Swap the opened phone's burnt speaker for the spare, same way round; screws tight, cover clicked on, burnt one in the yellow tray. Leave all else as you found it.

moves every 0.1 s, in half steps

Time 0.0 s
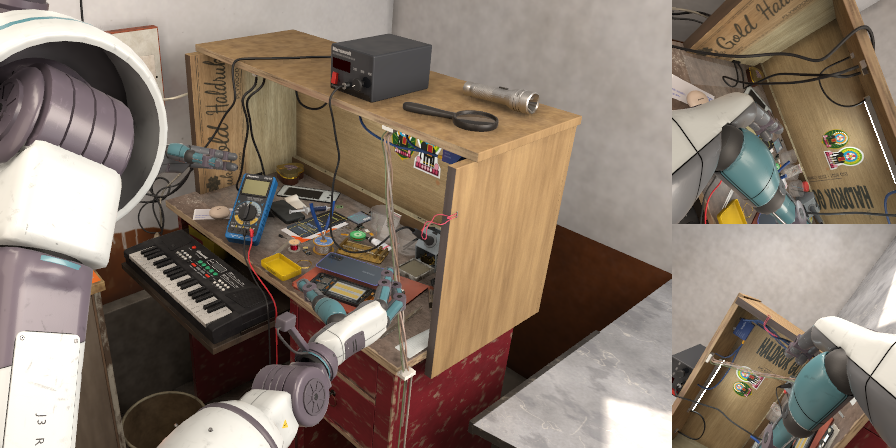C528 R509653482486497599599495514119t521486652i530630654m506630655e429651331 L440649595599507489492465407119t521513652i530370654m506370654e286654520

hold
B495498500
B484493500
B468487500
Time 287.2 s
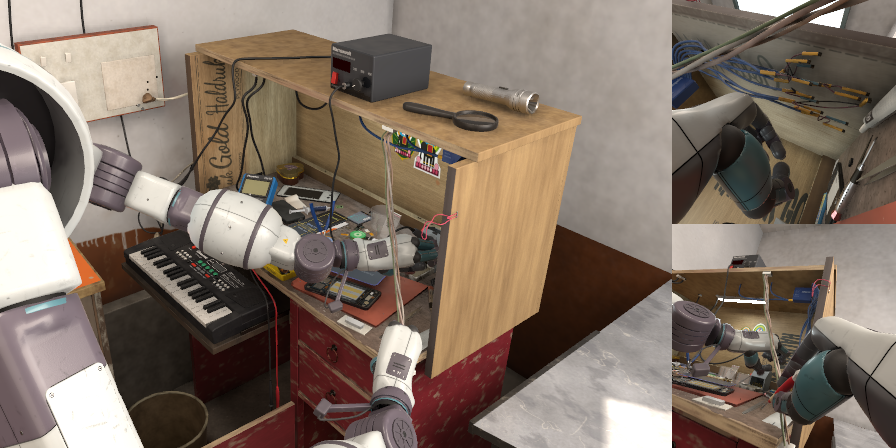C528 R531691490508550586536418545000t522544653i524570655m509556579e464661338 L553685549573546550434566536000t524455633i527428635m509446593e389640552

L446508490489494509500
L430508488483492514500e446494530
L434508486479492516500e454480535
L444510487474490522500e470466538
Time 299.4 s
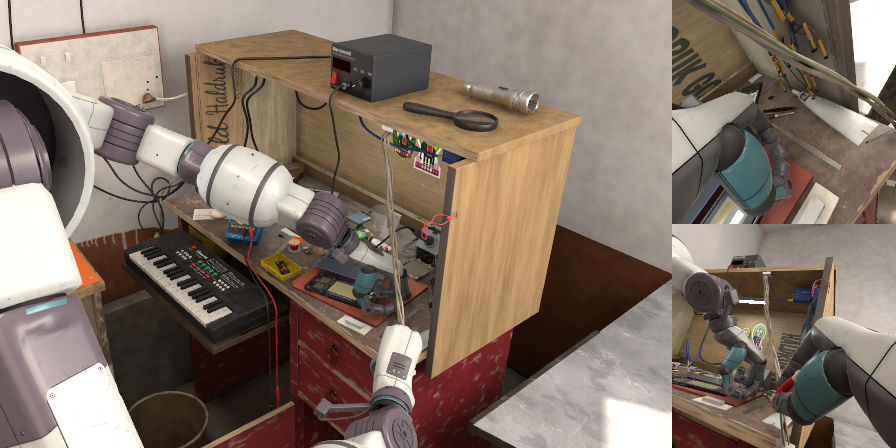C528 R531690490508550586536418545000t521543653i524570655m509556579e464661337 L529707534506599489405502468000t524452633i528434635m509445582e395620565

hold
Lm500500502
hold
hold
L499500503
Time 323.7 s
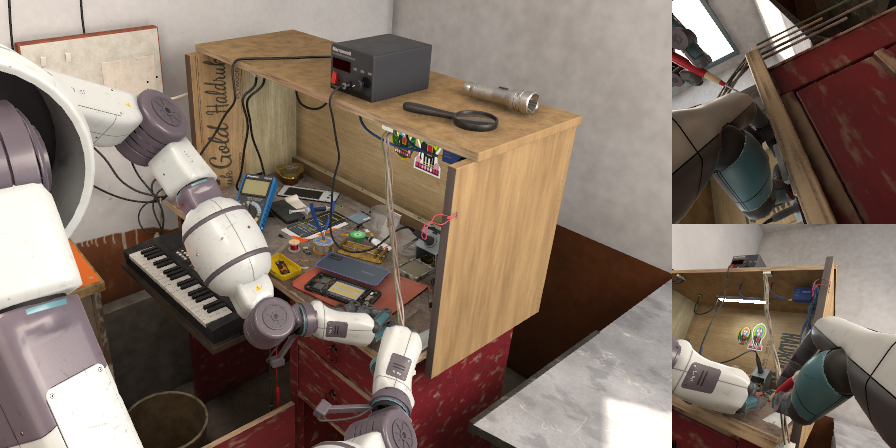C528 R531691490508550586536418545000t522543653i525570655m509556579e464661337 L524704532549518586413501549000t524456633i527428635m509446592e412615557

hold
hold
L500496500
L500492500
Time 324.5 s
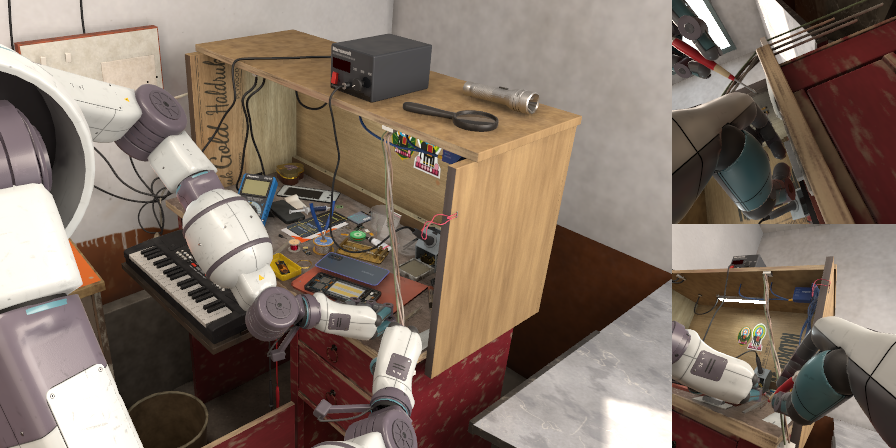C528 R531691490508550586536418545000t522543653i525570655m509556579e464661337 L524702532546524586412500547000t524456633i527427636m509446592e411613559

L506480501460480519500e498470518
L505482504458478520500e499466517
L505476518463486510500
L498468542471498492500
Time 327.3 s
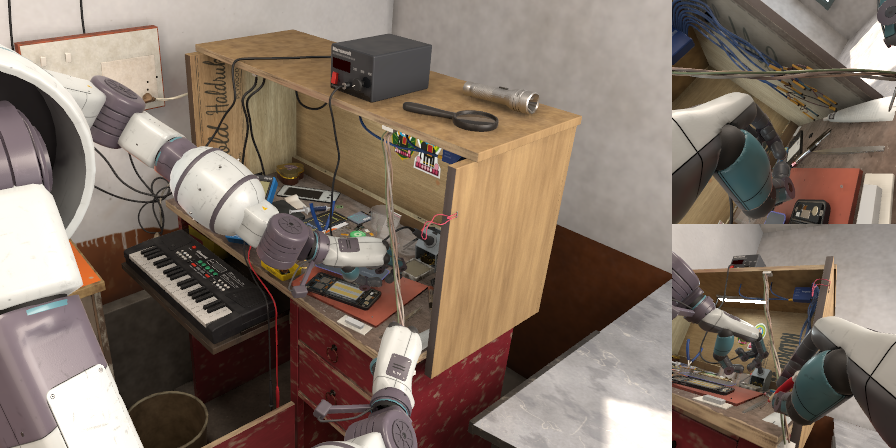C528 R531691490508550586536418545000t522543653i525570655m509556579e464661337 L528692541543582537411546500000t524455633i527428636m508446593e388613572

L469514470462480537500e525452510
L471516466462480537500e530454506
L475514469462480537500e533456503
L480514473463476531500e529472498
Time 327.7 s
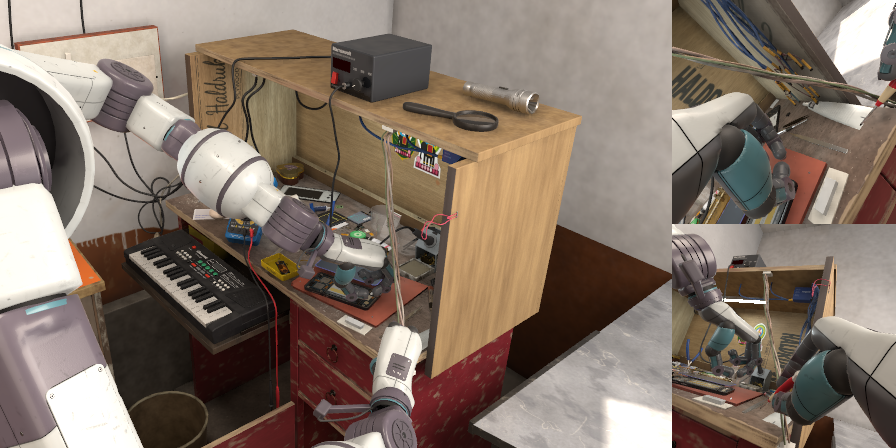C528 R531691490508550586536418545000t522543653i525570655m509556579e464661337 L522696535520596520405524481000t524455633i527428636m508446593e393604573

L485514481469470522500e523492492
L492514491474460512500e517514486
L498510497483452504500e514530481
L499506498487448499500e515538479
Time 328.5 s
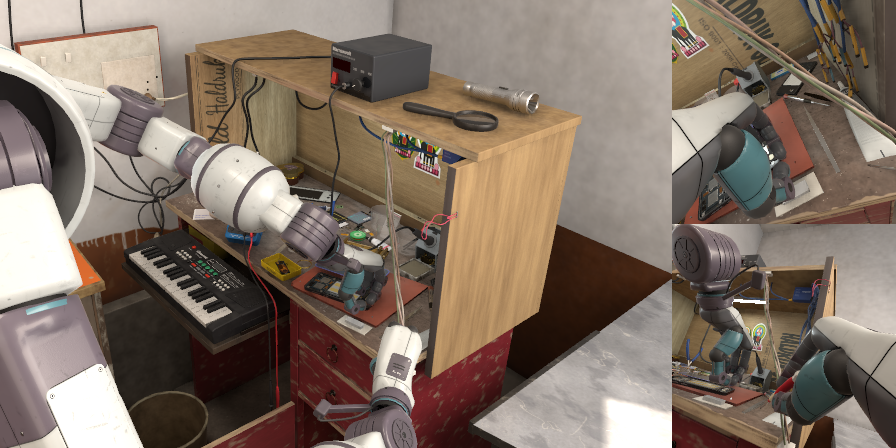C528 R531691490508550586536418545000t522543653i525570655m509556579e464661337 L519701531509600499439504421000t524455633i527428636m508446593e399615565

L501508502491446497500e523532469
L502512499491448497500e523534466
L501512502491448497500e523534466
L501512502493460497500
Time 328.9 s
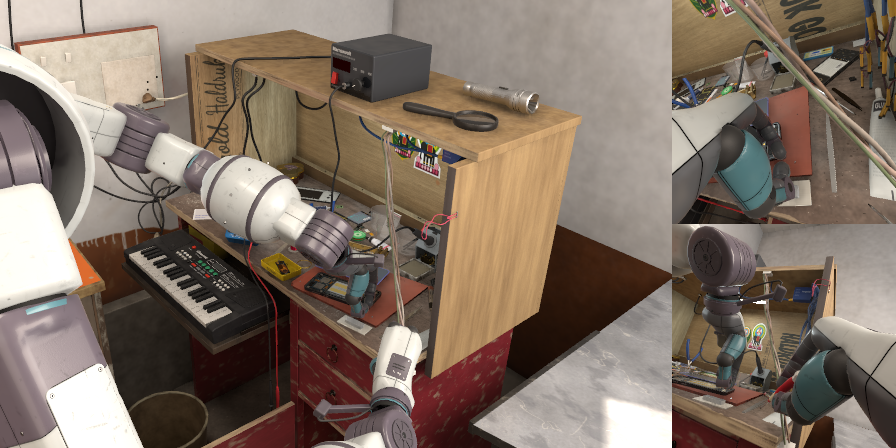C528 R531691490508550586536418545000t522543653i525570655m509556579e464661337 L519702531512599495468499405000t524455633i527428636m508446593e403621559

L501516502
L500514500
hold
hold
hold
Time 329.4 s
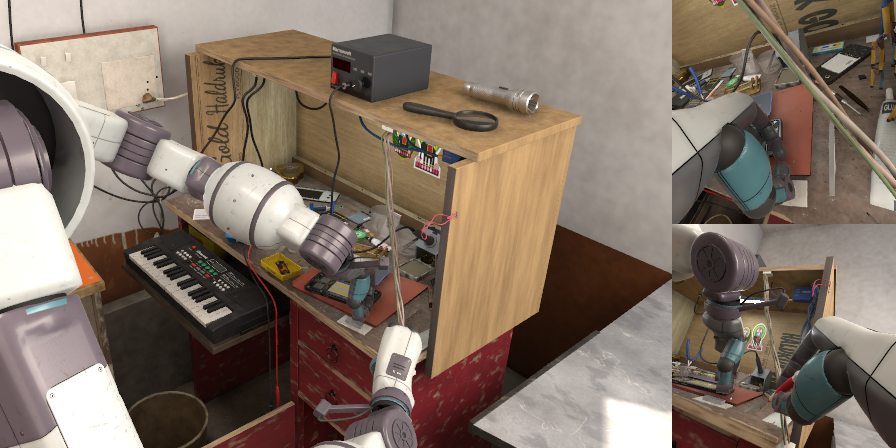C528 R531691490508550586536418545000t522543653i525570655m509556579e464661337 L519705531513599495476498403000t524455633i527428636m508446593e404624557

L503500501
L507500500
L514500500
L519502500
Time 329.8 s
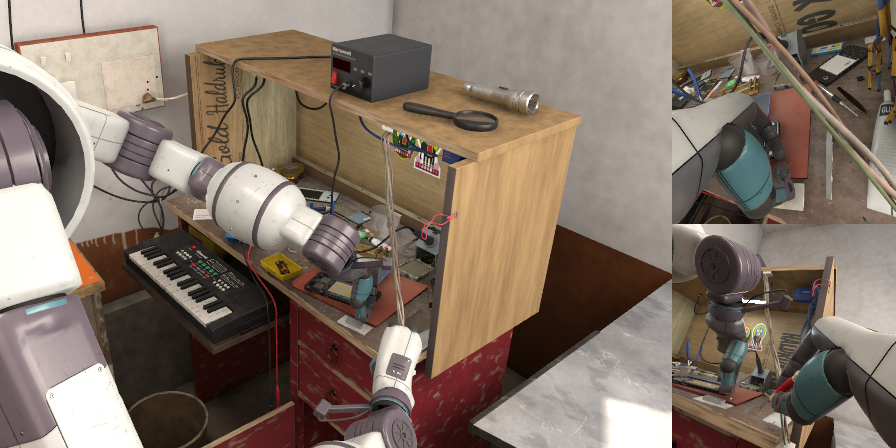C528 R531691490508550586536418545000t522543653i525570655m509556579e464661337 L520705531513599495476499403000t524455633i527428636m508446593e405624556

L518502498
L512504500
Rt500509498 L504504499
hold
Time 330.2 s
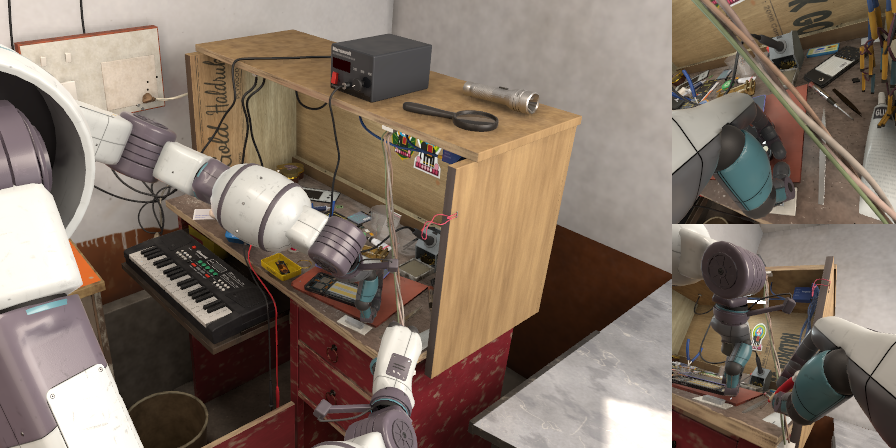C528 R531691490508550586536418545000t522543653i525570655m509556579e464661337 L523706531513599495476498403000t524455633i527428636m508446593e407624555

hold
hold
L498502501
L499504503
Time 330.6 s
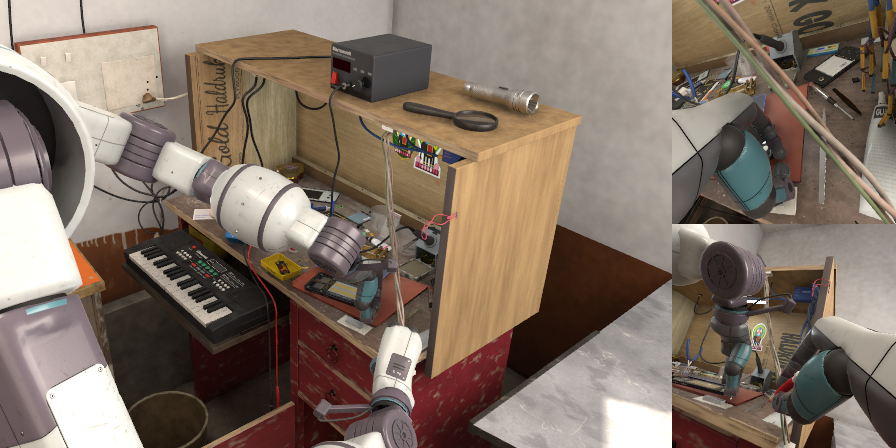C528 R531691490508550586536418545000t521543653i525570655m509556579e464661337 L523706531513599495476499403000t524455633i527428636m508446593e407624555

L499506503
L500506500
L500506500
L500504500
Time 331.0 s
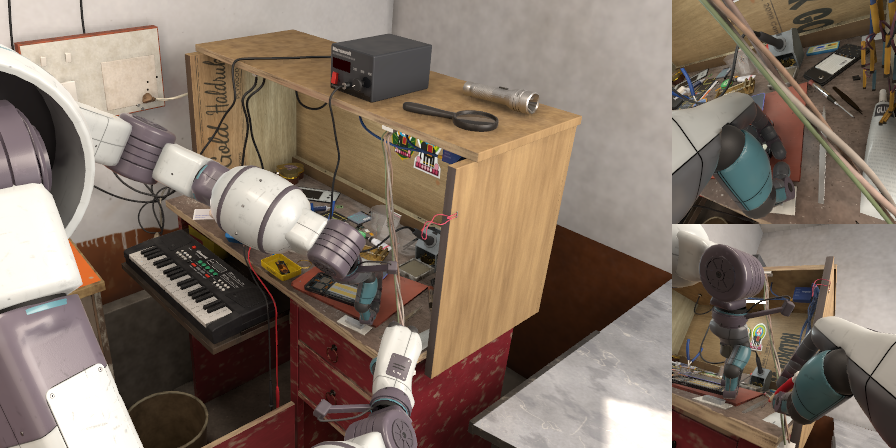C528 R531691490508550586536418545000t521543653i525570655m509556579e464661337 L522707531513599495476499403000t524455633i527428636m508446593e407625554

L500504500
L500504500
L500504500
L500504500
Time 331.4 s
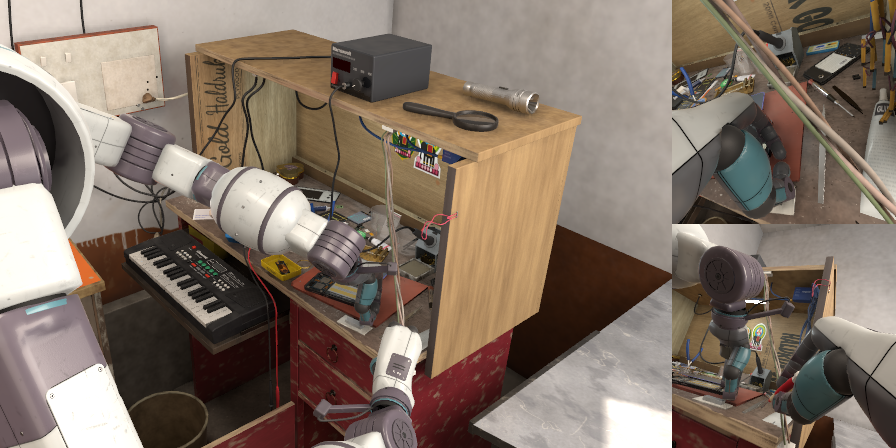C528 R531691490508550586536418545000t521543653i525570655m509556579e464661337 L523707531513599495476499403000t524455633i527429636m508446593e407625554

hold
L500500500
hold
Li499499500
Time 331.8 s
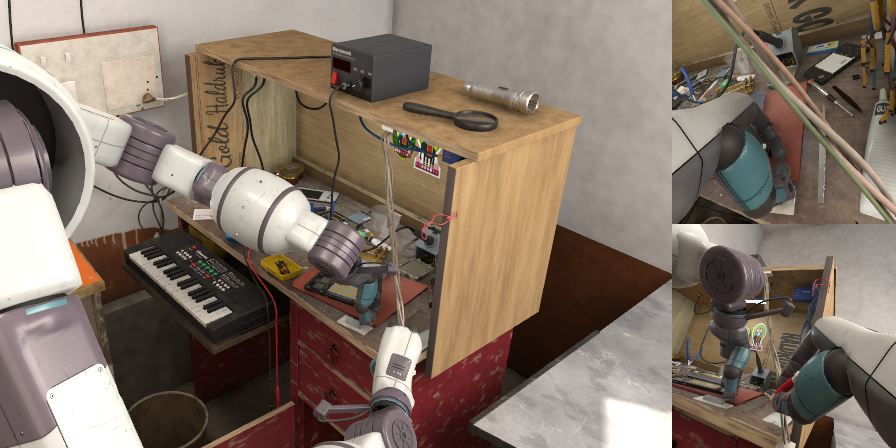C528 R531691490508550586536418545000t521543653i525570655m509556579e464661337 L523708531513599495476499403000t524455633i527429636m508446593e407625554

Rt502509497i500492498
hold
hold
hold
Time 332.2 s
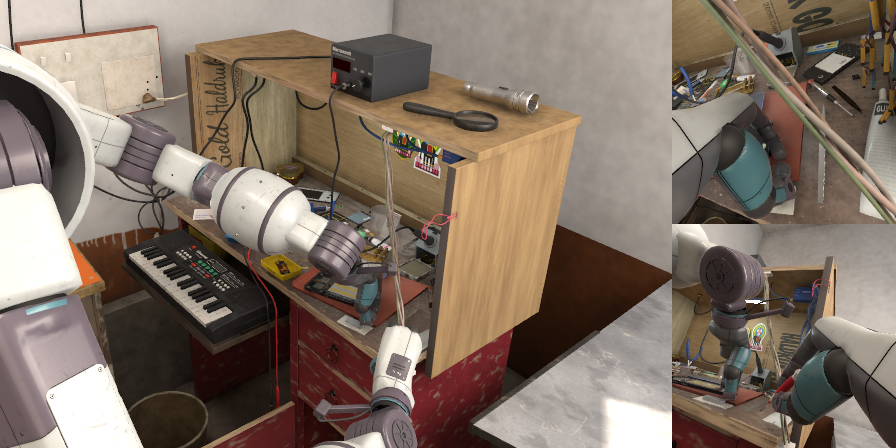C528 R531691490508550586536418545000t522543653i524571655m509556579e464661337 L523708531513599495476499403000t524455633i527428635m508446593e407625554

hold
hold
hold
hold
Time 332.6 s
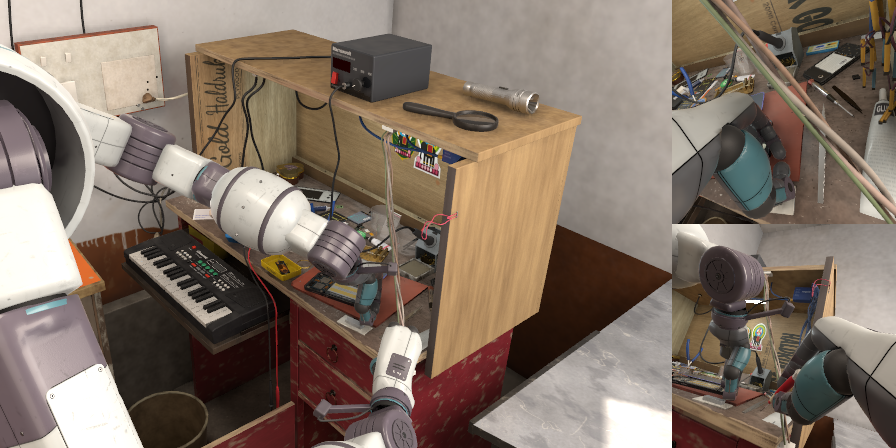C528 R531691490508550586536418545000t522543653i524570655m509556579e464661337 L523708531513599495476499403000t524455633i527428635m508446593e407625554

hold
hold
hold
hold
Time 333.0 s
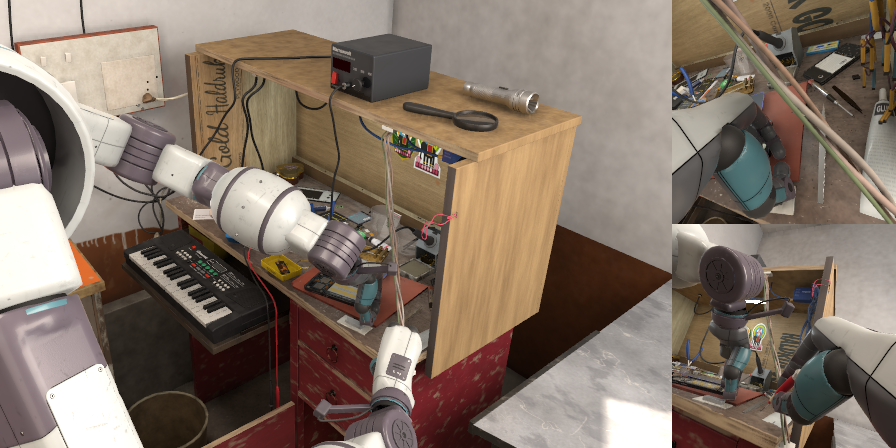C528 R531691490508550586536418545000t522543653i524570655m509556579e464661337 L523708531513599495476499403000t524455633i527428635m508446593e407625554

hold
hold
hold
Li500500501
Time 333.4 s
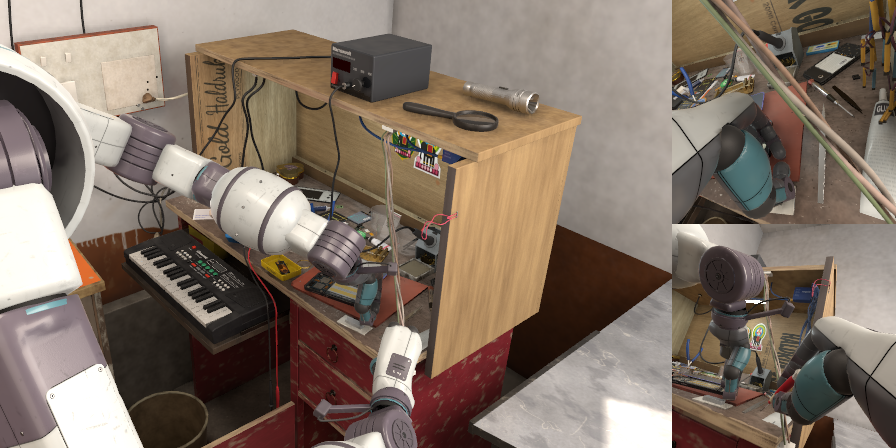C528 R531691490508550586536418545000t522543653i524570655m509556579e464661337 L523708531513599495476499403000t524455633i527428635m508446593e407625554

hold
hold
hold
Li500500499
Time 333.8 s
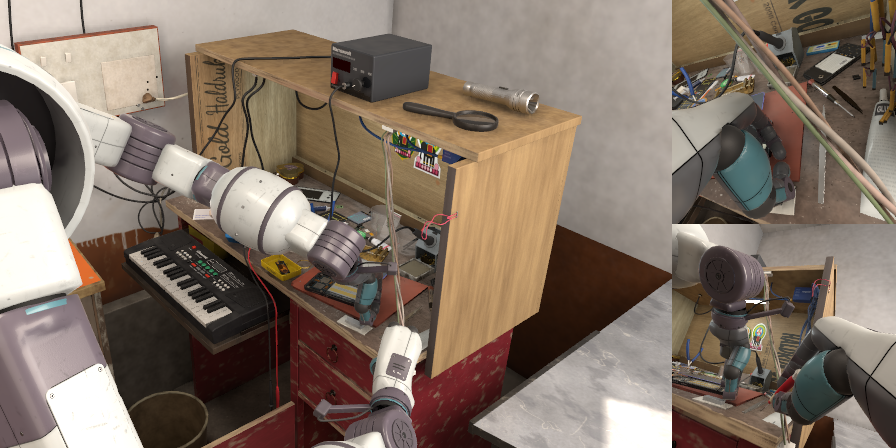C528 R531691490508550586536418545000t522543653i524570655m509556579e464661337 L523707531513599495476499403000t524455633i527429636m508446593e407625554

hold
hold
hold
hold
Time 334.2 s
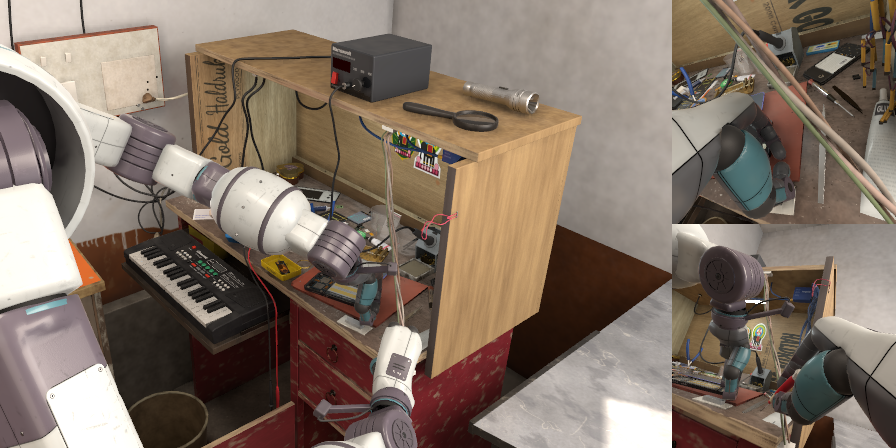C528 R531691490508550586536418545000t522543653i524570655m509556579e464661337 L523708531513599495476499403000t524455633i527429635m508446593e407625554

hold
hold
hold
hold
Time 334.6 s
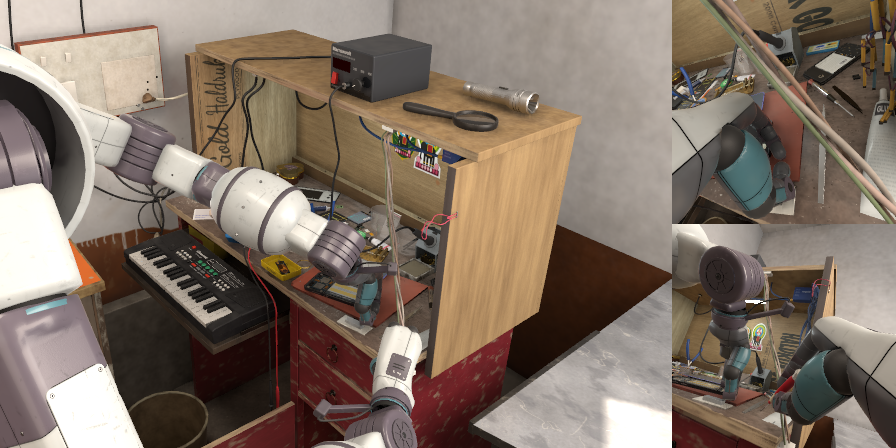C528 R531691490508550586536418545000t522543653i524570655m509556579e464661337 L523708531513599495476499403000t524455633i527429635m508446593e407625554

Ri501491497
hold
hold
hold
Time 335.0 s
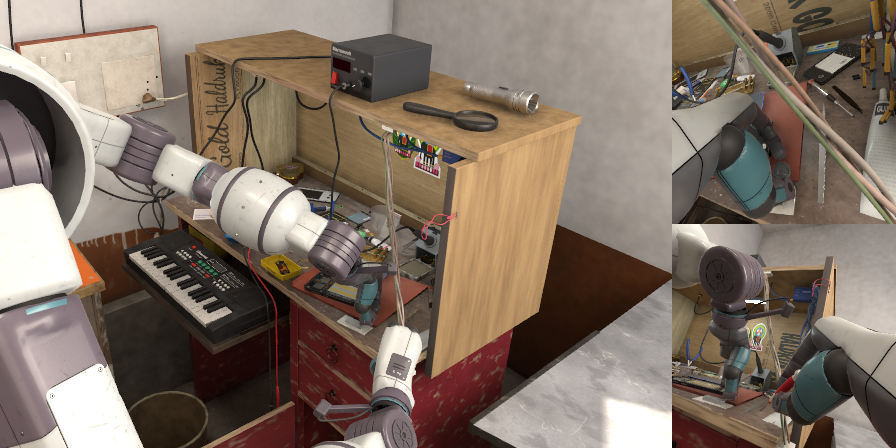C528 R531691490508550586536418545000t522543653i524570655m509556579e464661337 L523708531513599495476499403000t524455633i527429635m508446593e407625554

hold
hold
hold
hold
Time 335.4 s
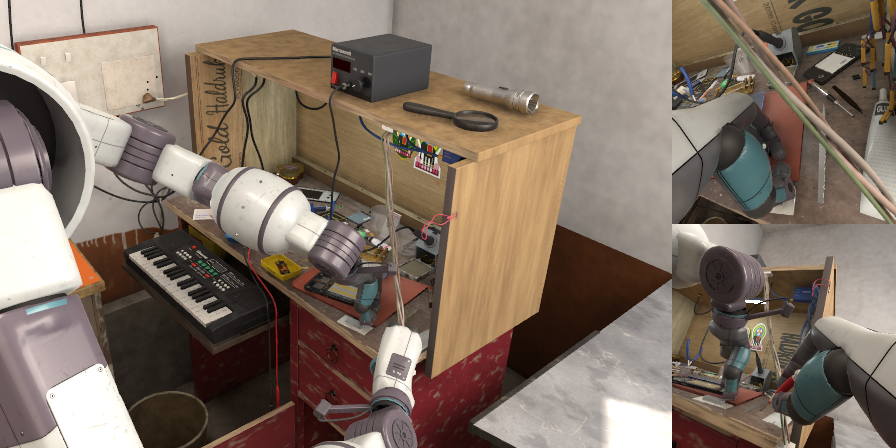C528 R531691490508550586536418545000t522543653i524570655m509556579e464661337 L523708531513599495476499403000t524455633i527429635m508446593e407625554

hold
hold
hold
hold
